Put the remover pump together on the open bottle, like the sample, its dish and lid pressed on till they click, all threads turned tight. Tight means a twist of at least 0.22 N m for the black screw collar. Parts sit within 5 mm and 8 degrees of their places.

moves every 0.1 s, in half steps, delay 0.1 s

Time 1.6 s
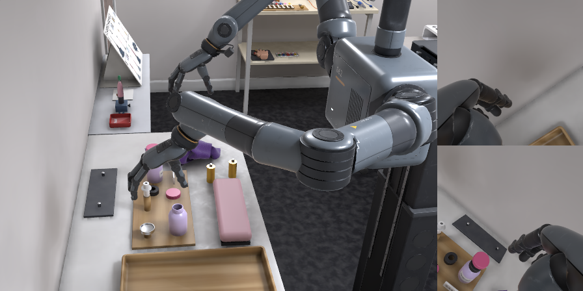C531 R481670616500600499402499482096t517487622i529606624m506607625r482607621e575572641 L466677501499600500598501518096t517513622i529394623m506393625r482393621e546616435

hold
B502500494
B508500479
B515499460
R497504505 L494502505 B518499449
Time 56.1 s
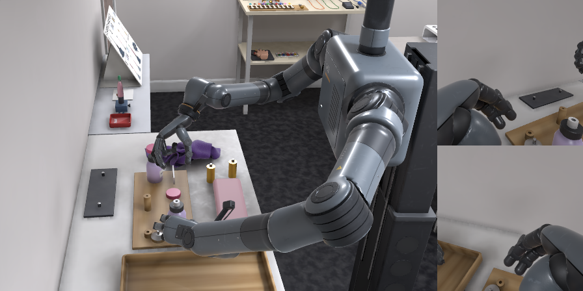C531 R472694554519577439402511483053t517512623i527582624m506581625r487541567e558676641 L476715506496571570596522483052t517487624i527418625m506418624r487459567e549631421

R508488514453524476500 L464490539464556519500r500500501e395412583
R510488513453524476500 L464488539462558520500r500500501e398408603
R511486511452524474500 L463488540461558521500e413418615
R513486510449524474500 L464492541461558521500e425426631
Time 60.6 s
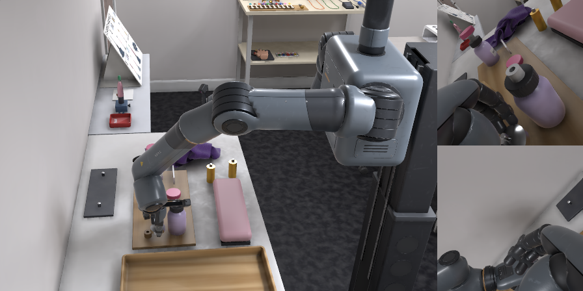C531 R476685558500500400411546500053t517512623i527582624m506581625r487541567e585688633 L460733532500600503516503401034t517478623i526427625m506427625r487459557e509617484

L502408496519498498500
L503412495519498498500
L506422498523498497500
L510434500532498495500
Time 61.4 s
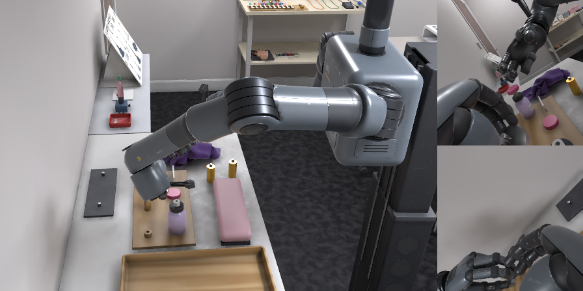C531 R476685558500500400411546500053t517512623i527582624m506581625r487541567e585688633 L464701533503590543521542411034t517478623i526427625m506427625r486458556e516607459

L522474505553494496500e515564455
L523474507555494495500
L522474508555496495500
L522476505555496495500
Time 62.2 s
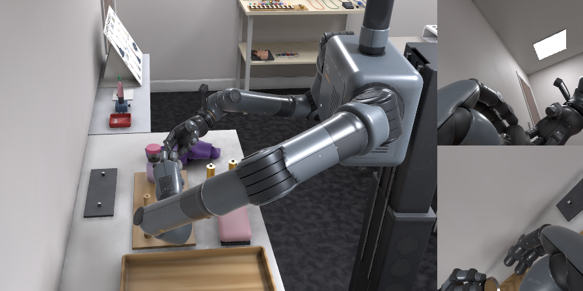C531 R476685558500500400411546500053t517512623i527582624m506581625r487541567e585688633 L473687537502532595531590469034t517478623i526427625m506427625r486458556e523634445

L519484511542496495500
L513488507530496496500
L508494504517498499500
hold
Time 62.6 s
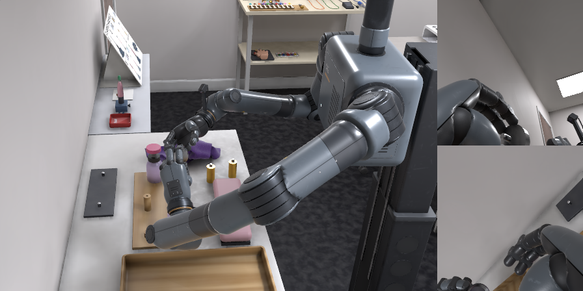C531 R476685558500500400411546500053t517512623i527582624m506581625r487541567e585688633 L477682538500503600534594498034t517478623i526427625m506427625r486458556e525646446

hold
hold
R503486478
R505474455498500501500
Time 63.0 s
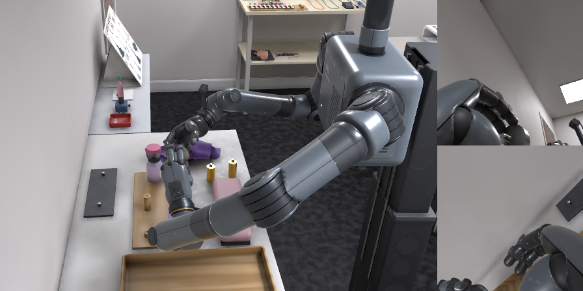C531 R476685558500500400411546500053t517512623i527582624m506581625r487541567e585688633 L477682539499500600534594500034t517478623i526427625m506427625r486458556e525647447

R505476445
R503486446
R501494456
R501498469
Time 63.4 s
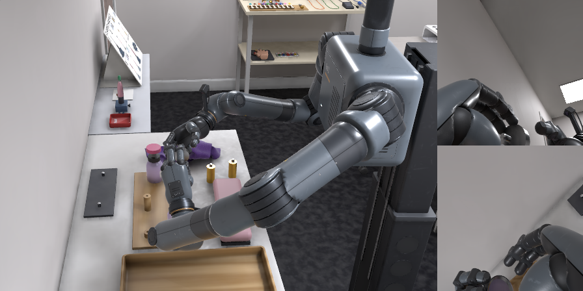C531 R477681547501500400411545499053t517512623i527582624m506581625r487541567e582691628 L477682539500500600534594500034t517478623i526427625m506427625r486458556e525647447

R500500484
hold
hold
Lt502483496m500511496
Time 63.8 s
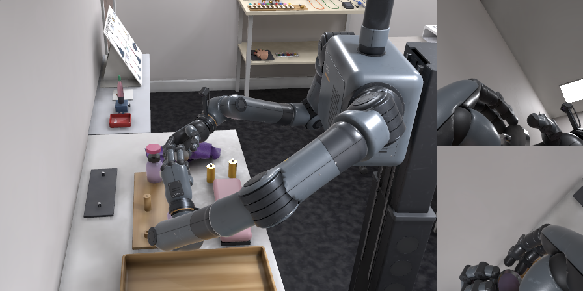C531 R477680543501500400411545499053t517512623i527582624m506581625r487541567e581692625 L477682539500500600534594500034t517478623i526427625m506427625r486458556e525647447

hold
hold
hold
R501500502
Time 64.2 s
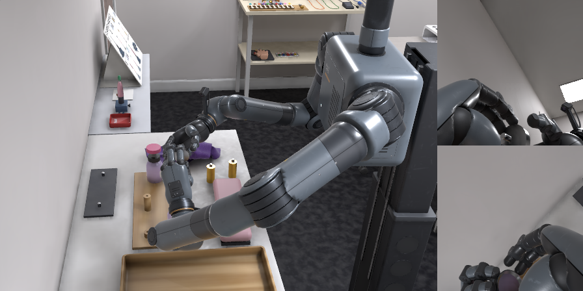C531 R477681543500500400411545499053t517512623i527582624m506581625r487541567e581692626 L477682539500500600534594500034t517478623i526427625m506427624r486458556e525647447

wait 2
R500500500
hold
Rt500507500i499494500m500494500
R500500503t500513500i499489500m500489500
Rt500513500i499488500m500488500
R501500502t500507500
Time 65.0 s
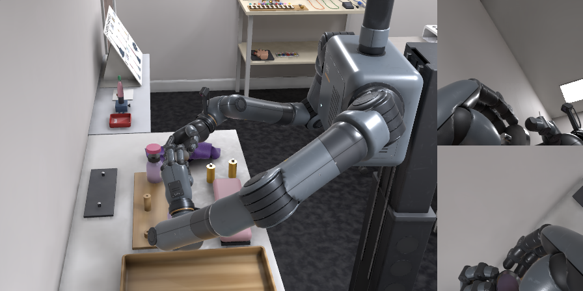C531 R477681544500500400411545499038t516520624i526574625m506575625r487541567e581692626 L477682539500500600534594500034t517478623i526427625m506427624r486458556e525647447

Rt501507498i500499499m500497498r500500499
Rt502522494i500493498m500490496r500500497
Rt503527492i499491497m500488495
Rt502523493m500488496r500500497
Rt502525492i499487497m500484495r500500497
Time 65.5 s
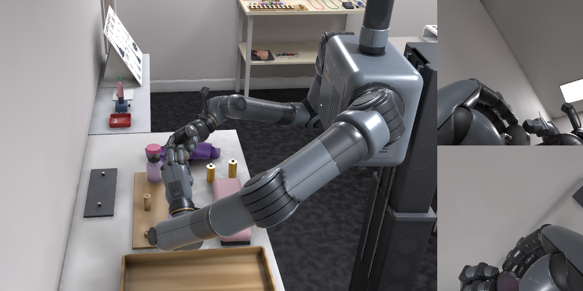C531 R477681543500500400411545499033t517523623i526572624m506574624r487541564e582692626 L477682539500500600534594500034t518478624i526427625m506427624r486458556e525647447

Rt502525493
Ri499488498r500500497
hold
Rr500500497 Lt500483496i500506499
hold
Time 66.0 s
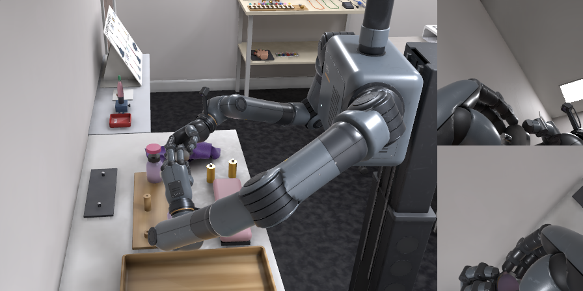C531 R477681544500500400411545499033t517523623i526571624m506574624r487541560e582692626 L477682539500500600534594500034t518478624i526427625m506427624r486458556e525647447

hold
Rr500501498 Lt500491499i500503500m500505499
Lt501500500i500501500m500501500
Lt500501500i500499500m500499500
Rr500501499 Lt500501500i500498500m500498500
Lt500501500i500497500m500497500
Lt500502500i500497500m500497500
Lt499509500i501492500m500492500r500501504
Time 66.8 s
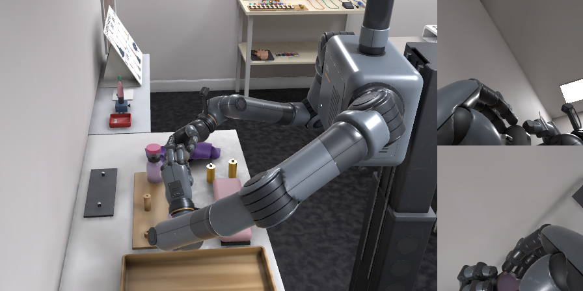C531 R477681544500500400411545499033t517523623i526571624m506574624r486542556e582692626 L477682539500500600534594500040t518481624i526425625m506425624r486458556e525647447

Lt499511499r500502506
Lt499507500r500502507
Lt500502500r500501506
Lm500499500r500500504
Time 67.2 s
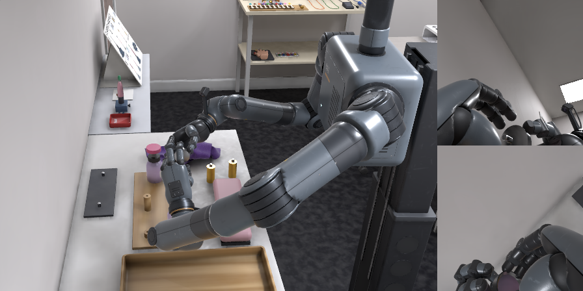C531 R477681544500500400411545499033t517523623i526571624m506574624r486542556e582692626 L477682539500500600534594500056t517491624i527418625m506418624r487460563e525647447

Lr500500503
hold
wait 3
Rt501525492
hold
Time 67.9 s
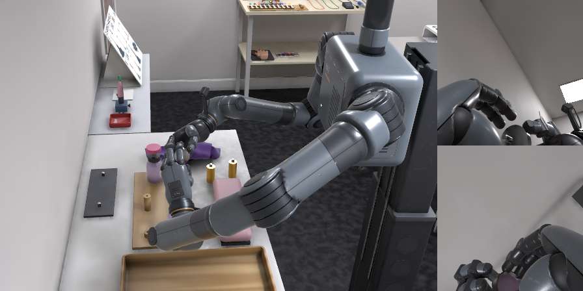C531 R477681544500500400411545499033t517523623i526571624m506574624r486542556e582692626 L477682539500500600534594500056t517490624i527418625m506417624r487460566e525647447

L501500489
L502500468
R499500506503500500500 L502500448e509486480
R500502516505498503500 L501502440e511486479
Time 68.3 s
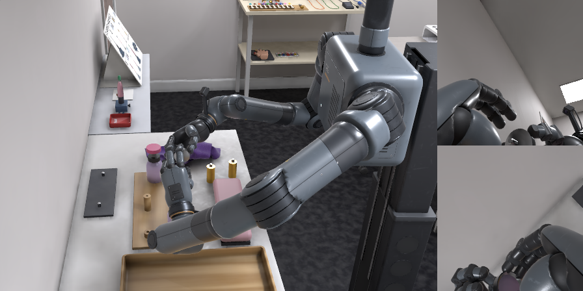C531 R477681544500500400411545499033t515523623i526570624m506574624r486542556e582692626 L478682534500500600534594500056t517490624i527418625m506417624r487460567e526647445

R496506518515492509500 L504508443498496491500e516488472
R492514509530486515500 L506520449495490478500
R489516499541480519500 L510530454494482464500
R488518492546476522500 L514544456492476451500
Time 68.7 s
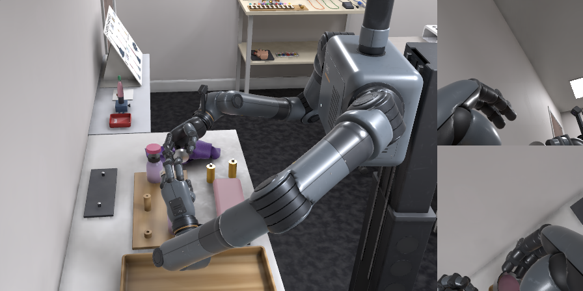C531 R476683546507516402407538499033t515523623i526570624m506574624r486542556e578689631 L478685522494503600544590500056t517490624i527418625m506417624r487460567e530643439

R490518490547476524500 L516550456489472445500
R490520490550476524500t504525493 L518552458491472443500
R490520490550476524500 L516550459491472443500
R488520492547476524500 L515550460490472442500
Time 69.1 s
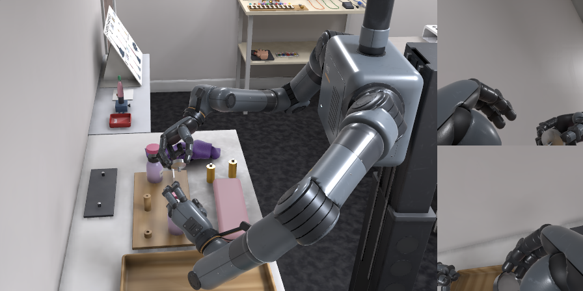C531 R474689545518552417403522493033t516523623i526570624m506574624r486542556e565683636 L481696513478516596576564507056t517490624i527418625m506417624r487460567e540640428

R490520490548476526500 L515550460490472442500e538470470
R491520489548476526500 L515550460489472445500e533472477
R493520488547476524500 L512548460489472447500e533470477
R493522488547478524500 L511546463489474447500e526478485
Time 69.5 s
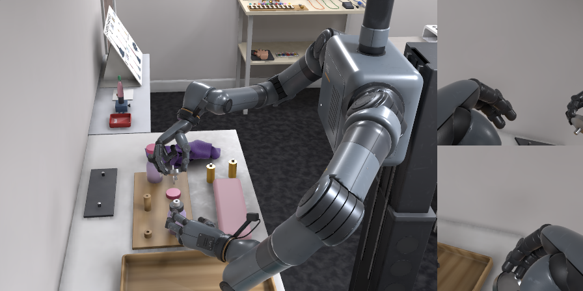C531 R472695543518582445402509480033t516523623i526570624m506573624r486542556e553677636 L483708503469535588594527522056t517490624i527418625m506417624r487460567e548634422

R493524488547478524500 L509536470492480458500
R493522488547476524500 L508526478494486469500
R494526489543480522500 L504516486495490481500
R498530491534484517500
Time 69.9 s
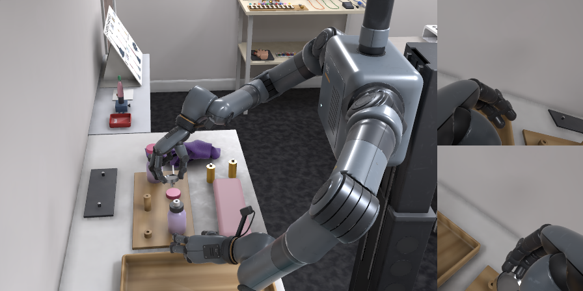C531 R470700542510597476406502467033t516523623i526570624m506573624r486542556e542672633 L485716498469548582594503534056t517490624i527418625m506417624r487460567e553630419

R501534492526488513500
R502538496519490511500
R502530499512494506500
R500514500
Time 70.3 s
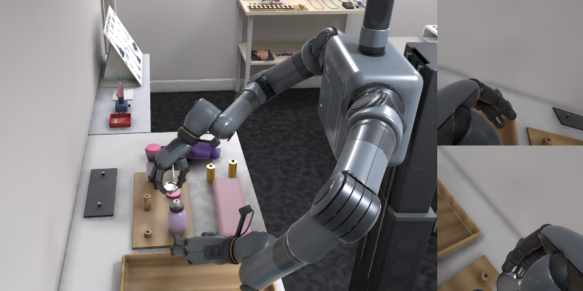C531 R470709541501600499410500457033t516523623i526570624m506573624r486542556e539672630 L485717497469550581594500535056t517490624i527418625m506417624r487460567e553630418

hold
hold
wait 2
R510502497
R519506492
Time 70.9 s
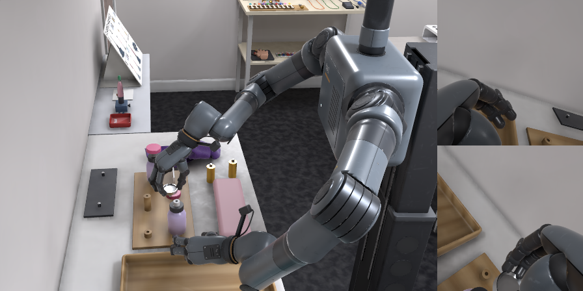C531 R470709541500600500410500457033t516523623i526570624m506573624r486542556e539672629 L485716497469550581594500535056t517490624i527418625m506417624r487460567e553630418

R521508491
R519508492
R512508496
R503508500
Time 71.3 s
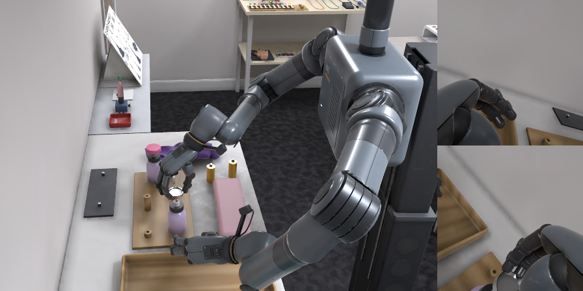C531 R474711539500600500410500457033t516523623i526570624m506573624r486542556e540673629 L485716497469550581594500535056t517490624i527418625m506417624r487460567e553630418

R500512500
R500514500
R500510500
hold
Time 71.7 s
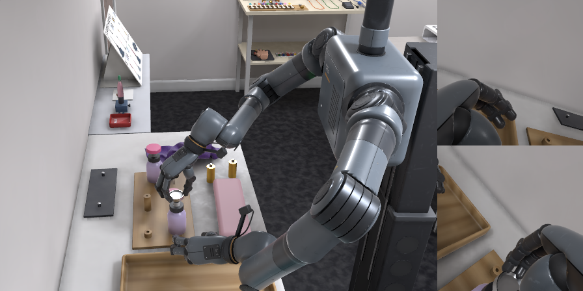C531 R474714539500600500410500457033t516523623i526570624m506573624r486542556e541674629 L485716497469550581594500535056t517490624i527418625m506417624r487460567e553630418

hold
hold
R501506502
R501512502
R500516500
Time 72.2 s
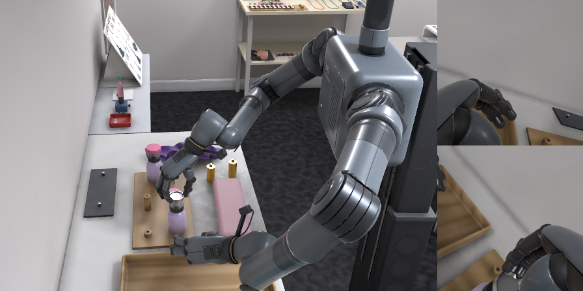C531 R474715540500600500410500457033t516523623i526570624m506573624r486542556e541675629 L485716497469550581594500535056t517490624i527418625m506417624r487460567e553630418

R500516500500498500500e501498502
R503522500t503529491i499488497m500483495e501500502
R501526502t504533489i499486496m500482494e504504499
R500526500t504536487i499484496m500480493e504506499
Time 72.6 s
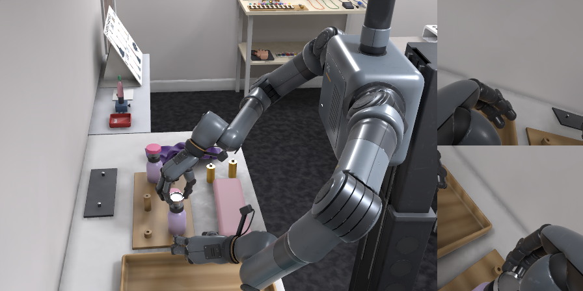C531 R474716539499600500410499457032t516523623i526570624m506573624r486542556e541674629 L485716497469550581594501535056t517490624i527418625m506417624r487460567e553630418

R501522502t505537486i499484495m500481493
R500514503m500481494
R500506503
R500496503
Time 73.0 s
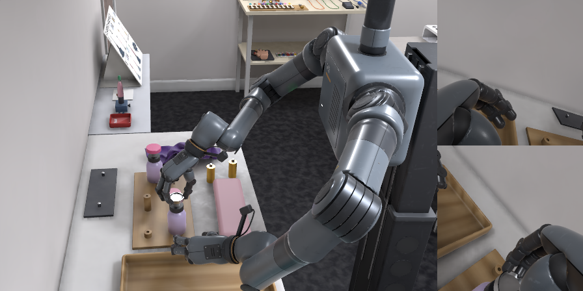C531 R474716539499600500410499457032t516523623i526570624m506573624r486542556e541674629 L485716497469550581594501535056t517490624i527418625m506417624r487460567e553630418

R501490502
R500490500t504534488i499485496m500482494
Rt503526492i499489498m500485495r500501500
Rt503525493i499490498m500486496
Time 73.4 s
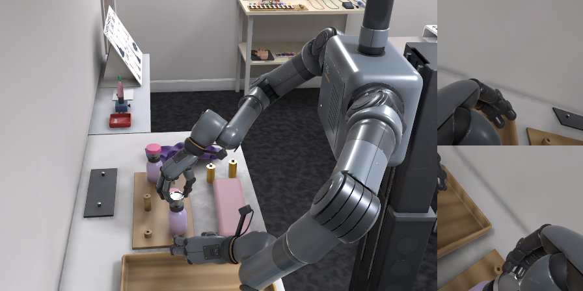C531 R474715540500600500410500457032t516523623i526570624m506573625r486542556e541674629 L485716497469550581594500535056t517490624i527418625m506417624r487460567e553630418

Rt503524493
hold
hold
hold
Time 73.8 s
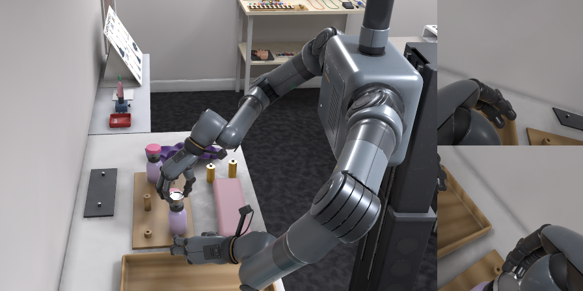C531 R474714539500600500410500457033t516523623i526570624m506574625r486543556e541674629 L485716497469550581594500535056t517490624i527418625m506417624r487460567e553630418

R500498500
Rt503525493i499489497m500485495
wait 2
R500504500t502513497i500494499m500492498
R500506500t500501500i500501500m500500501
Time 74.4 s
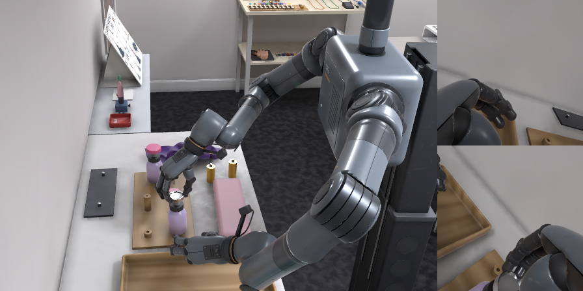C531 R474714539500600500410500457033t516523623i526570624m506574625r486543556e541674629 L485716497469550581594500535056t517490624i527418625m506417624r487460567e553630418

R502506499t500499500m500501500
Rt500499500i500502500m500502500
Rt500499499i500502500m500502499
R500496503t500498500i500503500m500503500
